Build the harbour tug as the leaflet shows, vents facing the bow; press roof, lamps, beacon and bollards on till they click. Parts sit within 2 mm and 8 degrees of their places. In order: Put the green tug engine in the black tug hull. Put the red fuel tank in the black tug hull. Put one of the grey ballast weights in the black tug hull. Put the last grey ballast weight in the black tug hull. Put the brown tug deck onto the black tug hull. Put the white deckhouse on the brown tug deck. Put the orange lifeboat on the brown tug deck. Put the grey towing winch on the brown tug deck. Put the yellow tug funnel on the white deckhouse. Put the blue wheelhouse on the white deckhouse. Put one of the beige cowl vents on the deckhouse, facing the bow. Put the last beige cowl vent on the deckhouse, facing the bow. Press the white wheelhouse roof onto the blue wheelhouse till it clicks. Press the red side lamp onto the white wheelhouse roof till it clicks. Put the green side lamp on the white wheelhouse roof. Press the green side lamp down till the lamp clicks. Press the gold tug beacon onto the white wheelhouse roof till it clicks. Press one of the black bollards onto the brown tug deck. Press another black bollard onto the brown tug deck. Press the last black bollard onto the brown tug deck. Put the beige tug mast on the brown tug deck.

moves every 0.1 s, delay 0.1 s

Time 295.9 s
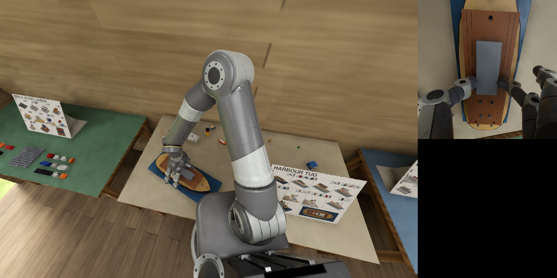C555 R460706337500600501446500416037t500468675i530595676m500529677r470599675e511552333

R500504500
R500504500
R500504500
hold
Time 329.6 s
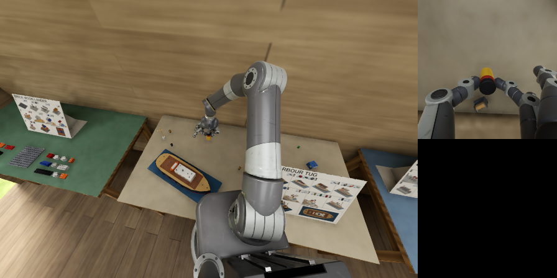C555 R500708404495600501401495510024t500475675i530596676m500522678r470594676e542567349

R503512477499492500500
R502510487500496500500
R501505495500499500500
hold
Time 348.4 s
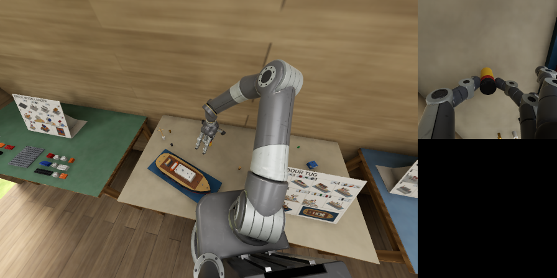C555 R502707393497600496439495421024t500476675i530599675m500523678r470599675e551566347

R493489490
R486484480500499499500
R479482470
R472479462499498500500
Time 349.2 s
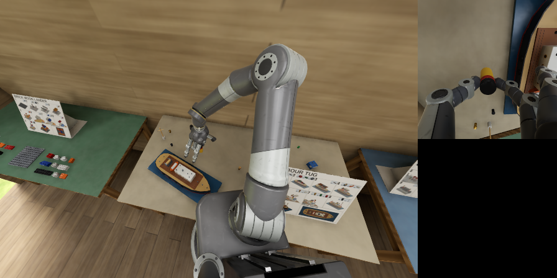C555 R485693369497600497443496418024t500476675i530599675m500523678r470599675e542550335

R464480449499497500500
R466484452
R469489456499498501500
R477498467
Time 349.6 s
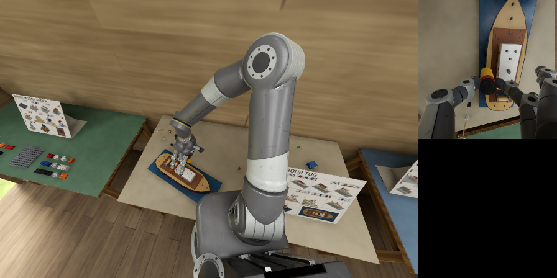C555 R469684347498600497446496416024t500476675i530599675m500523678r470599675e533542326

R485506479
R493506491
R498502498499500500500
hold
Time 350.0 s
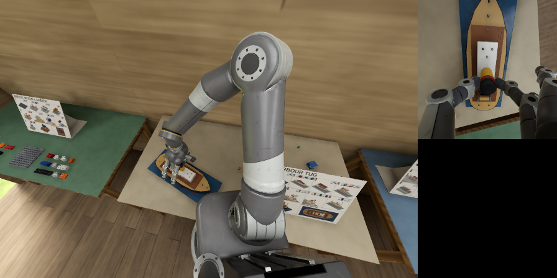C555 R462685336497600496447495415024t500476675i530599675m500523678r470599675e527541325

hold
R500502500
R500505499
R501505499
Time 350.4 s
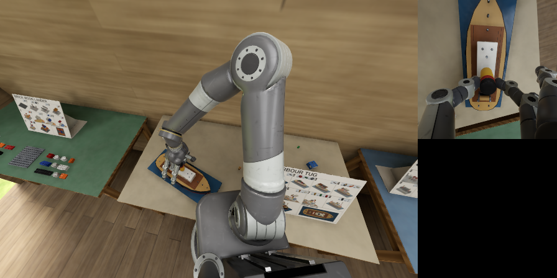C555 R462685337497600496447495415024t500476675i530599675m500523678r470599675e527542325

R501505500
R501505501
R500505500
R500504500
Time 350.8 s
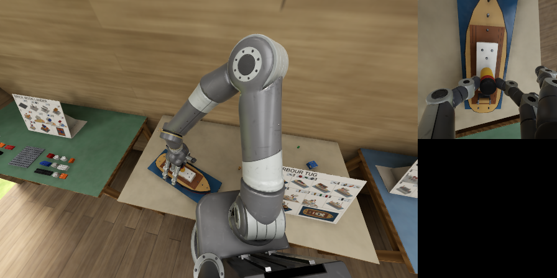C555 R462688336497600496447495415024t500476675i530599675m500523678r470599675e526543327

R500504500
R500505500
R500505500
R500505500
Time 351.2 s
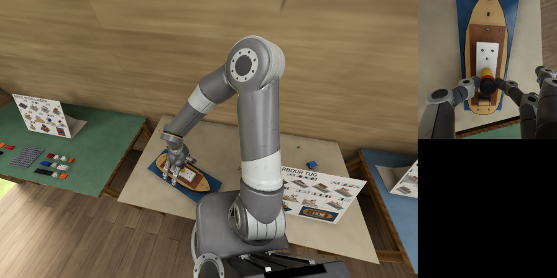C555 R462690336497600496447495415024t500476675i530599675m500523678r470599675e525544328

R500504500
R500502500
hold
hold
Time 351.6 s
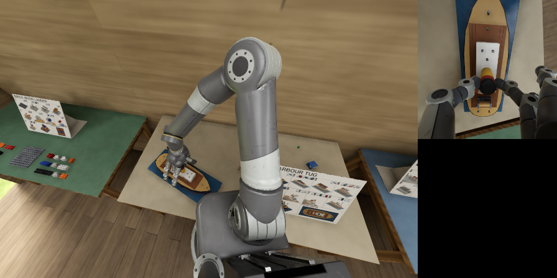C555 R462692336497600496447495415024t500475675i530599675m500523678r470599675e524545329

R500501500t500506498m500489496
Rt500501500m500499500
Rt500499500m500501500
Rt500497500m500503500
Rt500496500m500503500
Rt500491500i500507496m500508500r500507496
R500498500t500485500i500514491m500514500r500514491
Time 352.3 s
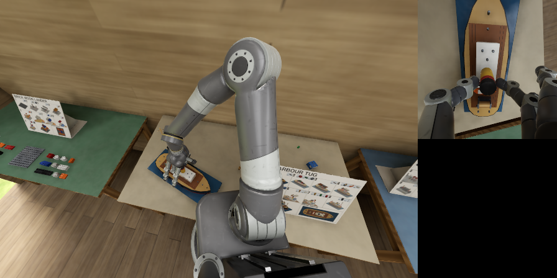C555 R462692336497600496447495415031t500472676i530599675m500526678r470599675e524545329

R500495500t500488500i500519487m500512500r500515491
R500491500i500517487r500514490
R501485500i500512490r500513490
R506475501i500508494r500510492
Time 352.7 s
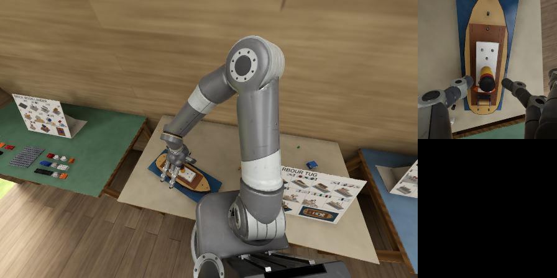C555 R462689336497600496447495415056t500459676i530618662m500539678r470616664e525544328

R513469503500501500500
R531477510500505500500r500503497
R548491515499510500500
R555500517499515500500
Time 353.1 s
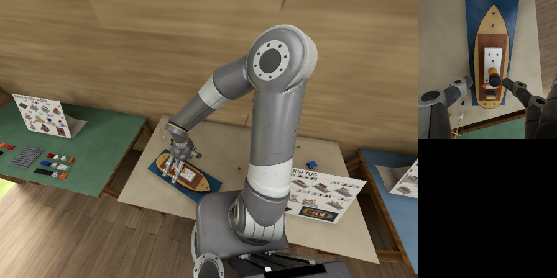C555 R472678340497600496443495418057t500459676i530625657m500540678r470623658e534537319

R554503517500520500500r500503497
R551504515500522499500r500505496
R549505514500523499500
R548506515500525499500r500503497
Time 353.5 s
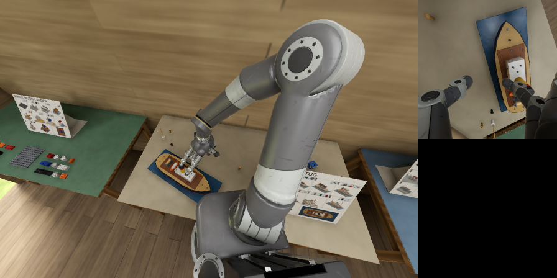C555 R495680347496600497421495439057t500459676i530624657m500540678r470623658e545533312

R546507515500526499500i500500499
R545507514500526499500
R544506513500526500500i500501499
R544506512500527500500
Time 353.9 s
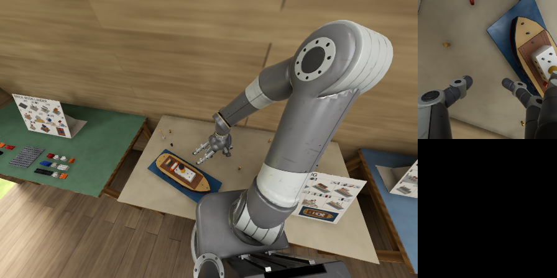C555 R515683353495600498403495475057t500459676i530621660m500540678r470625657e551532309

R544506511500528499500i500503497
R542506510500528499500i500504496
R542506510500528499500
R542506509500529499500i500503497
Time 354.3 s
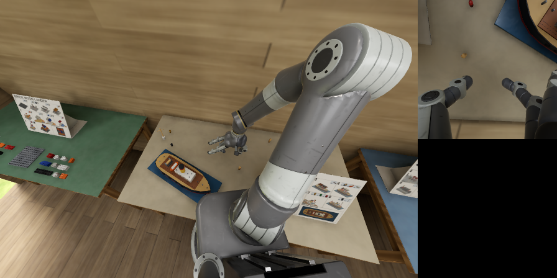C555 R534686358495600500402495518057t500459676i530621660m500540678r470625656e556533308

R542507508500528499500
R541507506500528499500
R542506506501529499500i500503497
R542505505500529499500
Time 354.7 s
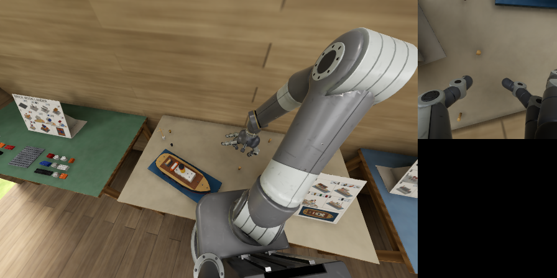C555 R553689361496600502419495559057t500459676i530620661m500540678r470625656e561535309

R541506504500529499500i500503497e512506502
R541506504500529499500i500503497
R541506503500529499500i500503497
R541506502500529499500i500507494
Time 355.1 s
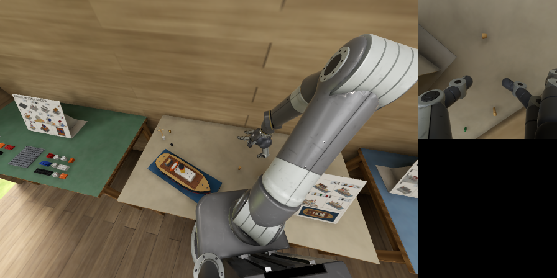C555 R571691363498600503454496589057t500459676i530618663m500540678r470625656e566537310

R542506502500529499500
R543506501500528500500
R542506500500528500500
R543506499500528499500
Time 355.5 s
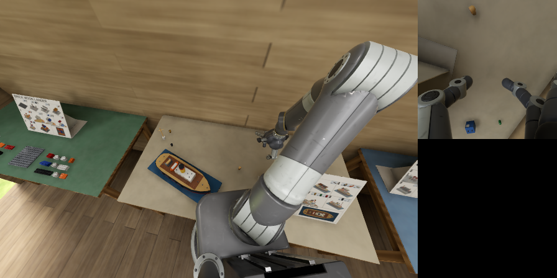C555 R590694364499600504497496600057t500459676i530624657m500540678r470625656e572541312

R543507498500528499500
R544506498500528499500
R545506497500527499500
R545507496500527499500
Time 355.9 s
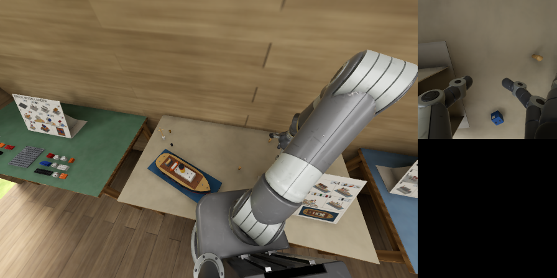C555 R610697363501600503540497592057t500459676i530625657m500540678r470625656e577545315

R545507495501526499500
R546507494501525500500
R548507493500525500500
R550508494500524499500
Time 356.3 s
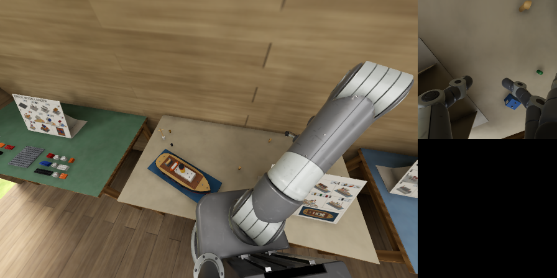C555 R630700361502600503573497569057t500459676i530625657m500540678r470625656e585551317

R551510495500523499500
R552511494500522499500
R553512494500519499500
R552514494501513499500
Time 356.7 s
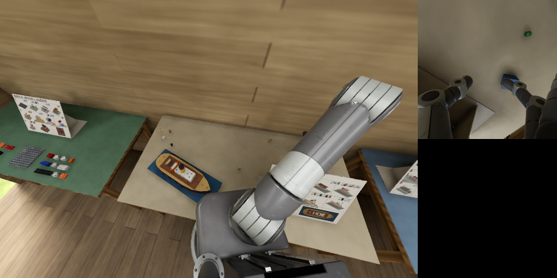C555 R653705358503600501592497539057t500459676i530625657m500540678r470625656e593562320

R548516494501508499500
R536517495
R522516497
R509509499
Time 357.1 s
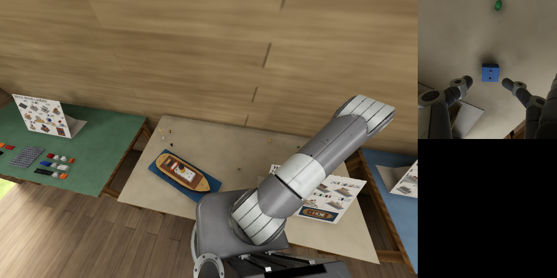C555 R671712356503600501596497529057t500459676i530625657m500540678r470625656e604575320

R502502500
hold
hold
R500507500
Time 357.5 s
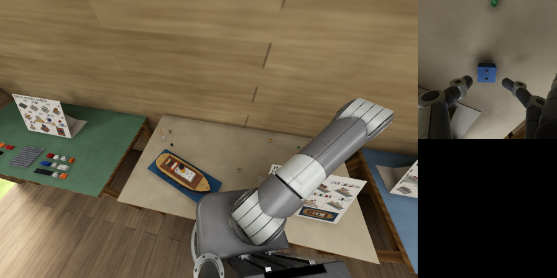C555 R673713356504600501595496530057t500459676i530625657m500540678r470625656e606578320

R500513500
R500516500
R500515500
R500514499
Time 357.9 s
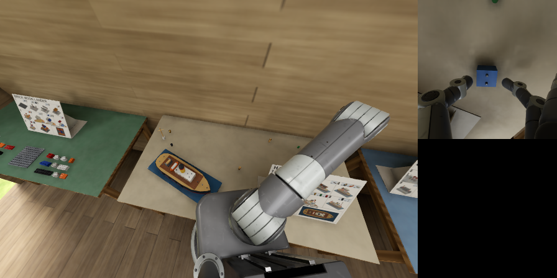C555 R673719356504600501595496530057t500459676i530625657m500540678r470625656e607581321

R499512499
R500509500
R500506501
hold
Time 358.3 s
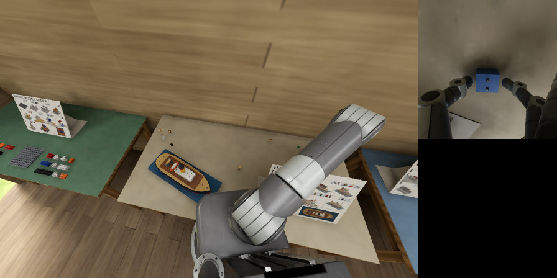C555 R673724356504600501595496530057t500459676i530625657m500540678r470625656e608585322

hold
R500499499500501500500
hold
R500500500t500504500m500496500
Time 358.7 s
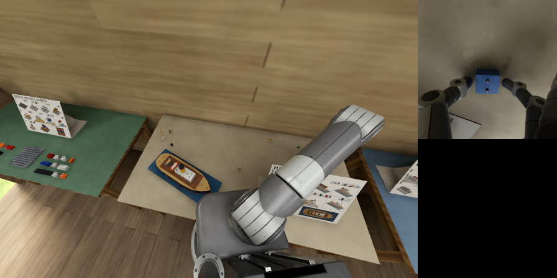C555 R673724356504600501596496529057t500459676i530625657m500540678r470625656e608585322

Rt500512500m500488500
hold
Rt500504500m500498500
Rt500504499i500499501m500494499r500498502
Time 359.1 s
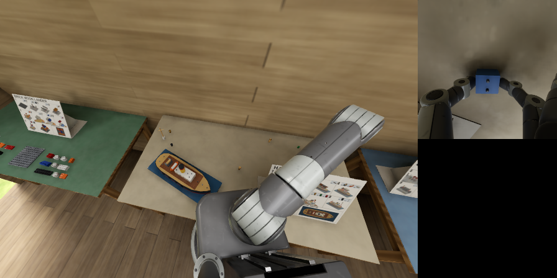C555 R673724356504600501596496529041t500467676i530625657m500531678r470625656e608586322

Rt500509497i500495504m500485495r500493506
Rt500514496i500491507m500477493
Ri500492507r500492506
R500499500t500515496i500492506m500478493r500492506
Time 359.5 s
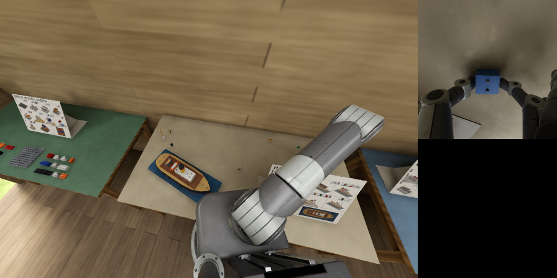C555 R673724356504600501596496529038t500468676i530618662m500529677r470619662e608586322

R500497500i500492506r500492506
R500494500i500492506r500492505
R499490500i500492505r500492505
R499486500i500493504r500492505
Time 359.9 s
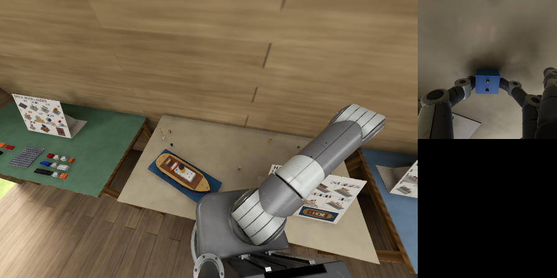C555 R673722356504600501596496529038t500468676i530610669m500529677r470609668e608585322

R500484500i500497502r500492505
R500485500i500496502r500492505
R500487500i500496502r500493504e500491494
R500489500i500498501e500492494
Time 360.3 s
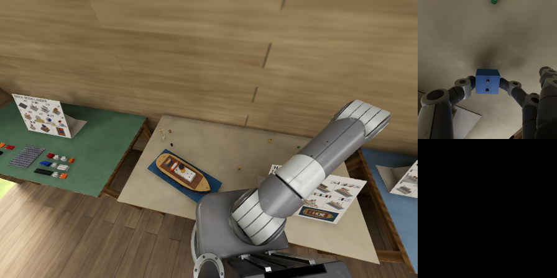C555 R673716356504600501596496529038t500468676i530604673m500529677r470600674e606580321

R500494499i500497501e499496498
R499498500e499499500
hold
Ri500496502
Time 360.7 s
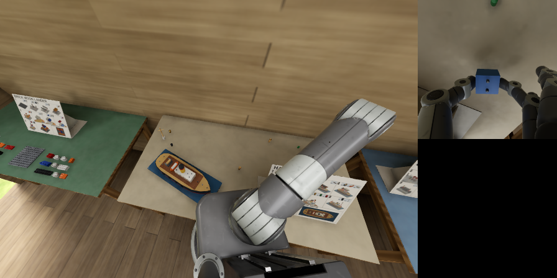C555 R673713356504600501596496529038t500468676i530599674m500529677r470597676e606578319

R500499500
R496494501
R489489501500499500500
R478486502500497500500
R467486503500494500500
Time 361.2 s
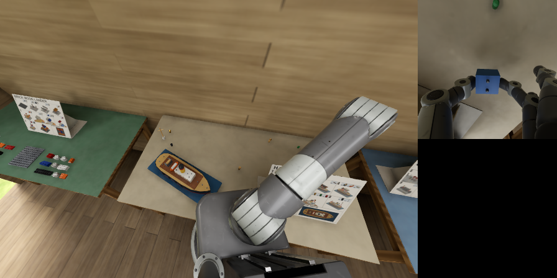C555 R671711356504600501595496530038t500468676i530596676m500529677r470597676e604575319

R457487504500488500500
R451489504500483501500
R449490504500479501500
R450492505499477500500
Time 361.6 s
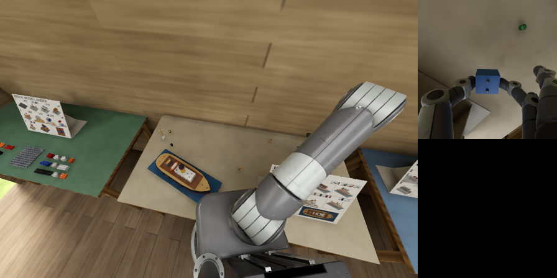C555 R653705358504600502589496545038t500468676i530596676m500529677r470597676e596563318

R451493505499476500500
R452494504499474501500
R454495504500473501500
R455495504500473501500
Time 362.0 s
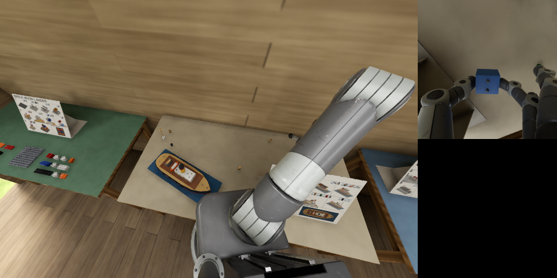C555 R631702360503600503566496575038t500468676i530596676m500529677r470597676e588553316

R456495504499473501500
R456496503499473501500
R457496502500472501500
R458495501500472501500
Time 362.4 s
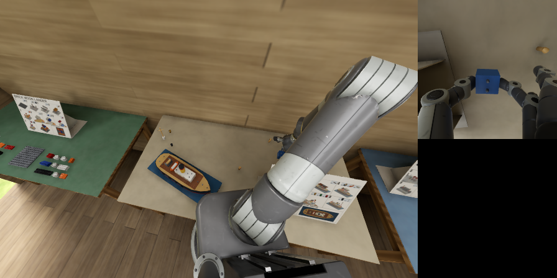C555 R611700361501600504529496596038t500468676i530596676m500529677r470597676e581548315

R458496500500472500500
R458496500500471500500
R459496499500471501500
R460495498499471501500
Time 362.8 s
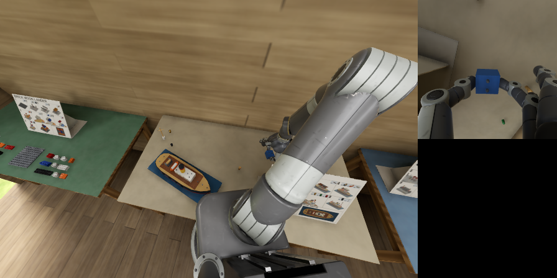C555 R593698361500600504485496599038t500468676i530596676m500529677r470597676e576543313

R460496497499471500500
R459496496500471500500
R459496495500470501500
R460496495500470501500
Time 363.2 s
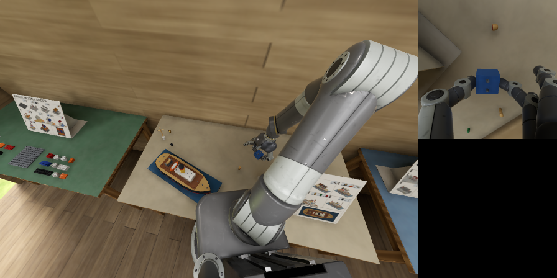C555 R575697360498600503443497582038t500468676i530596676m500529677r470597676e570540312

R461496494500471501500
R460496493500471500500
R460495492500471500500
R459496492500471501500
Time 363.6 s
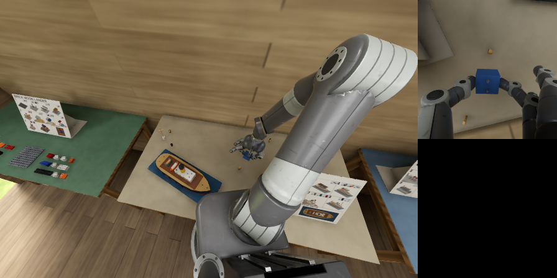C555 R557695357497600502412496548038t500468676i530596676m500529677r470597676e565538311

R459496491500472501500
R460496490500472500500
R459496489500472500500
R458496487499472501500
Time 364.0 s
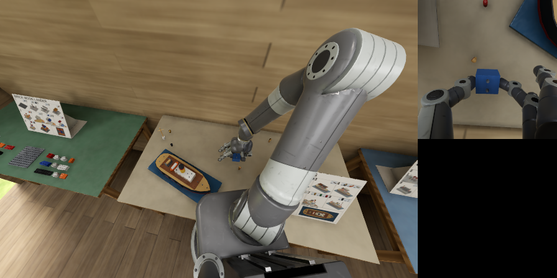C555 R539693353497600501400497505038t500468676i530596676m500529677r470597676e559536312

R458495487499472501500
R458495486500473501500
R456496485500474500500e487500505
R455496484500474500500
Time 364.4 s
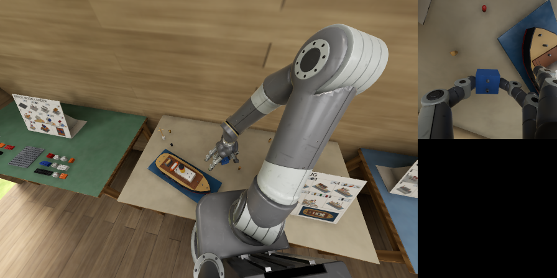C555 R520691347496600498407496463038t500468676i530596676m500529677r470597676e552535312

R454497484500475501500
R453497483499477501500
R451497482499478501500
R450499482500480501500
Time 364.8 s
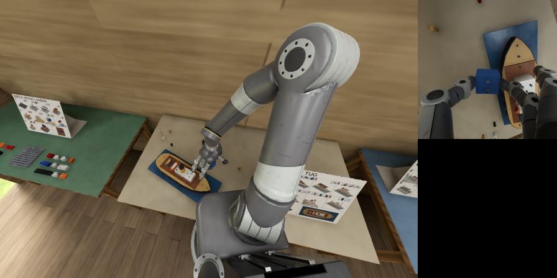C555 R500689340498600497428496431038t500468676i530596676m500529677r470597676e545535316

R450501482500486501500
R453504483500492500500
R464508488500496500500
R477511492
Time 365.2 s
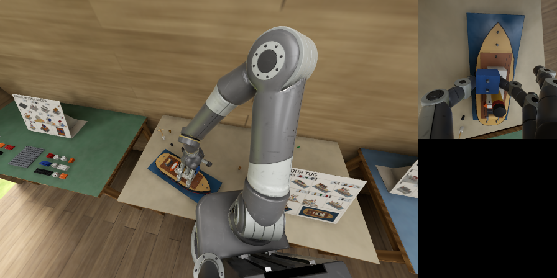C555 R478690332498600497446496416038t500468676i530596676m500529677r470597676e532538321

R490507496
hold
R501500500
hold
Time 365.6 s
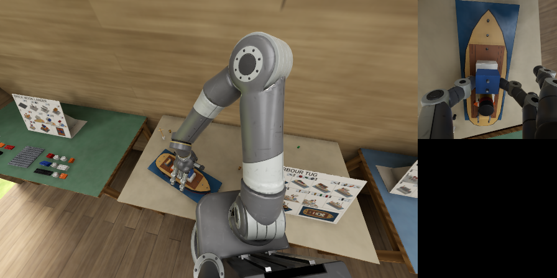C555 R472693330498600497446496416038t500468676i530596676m500529677r470597676e526541324

hold
R500502501
R500504501
R500505500
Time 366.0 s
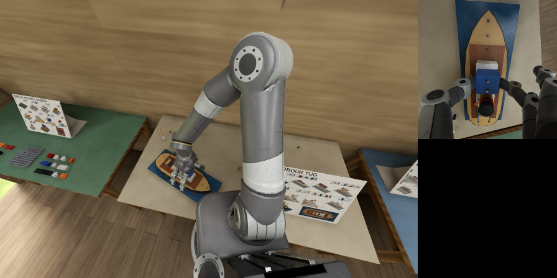C555 R472693330498600497446496416038t500468676i530596676m500529677r470597676e526541325

R500505500
R500505500
R500505500
R500504500
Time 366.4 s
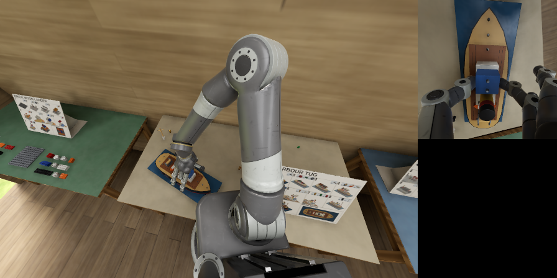C555 R472696330498600496446496416038t500468676i530596676m500529677r470597676e525542326

R500505500
R500507500
R500507500
R500507500
